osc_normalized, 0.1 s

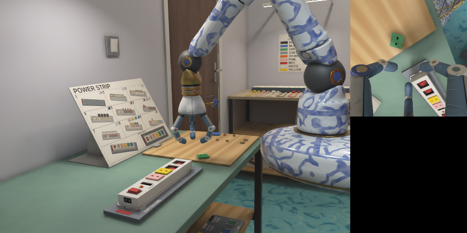R 422 155 84, 0 0 -100, -45 89 0, 51, tips 0 -33 135, 29 17 135, -29 16 134. Base. Camera 10 1021 348, 47 -86 -19, -88 -47 -4

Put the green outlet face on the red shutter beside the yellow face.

[-0.004, -0.113, -0.049, 0.007, -0.001, 0.093, 0.28, 0.000, 0.000, 0.000, 0.000, 0.000, 0.000, 0.000, 0.000, 0.000, 0.000, 0.000, 0.000]
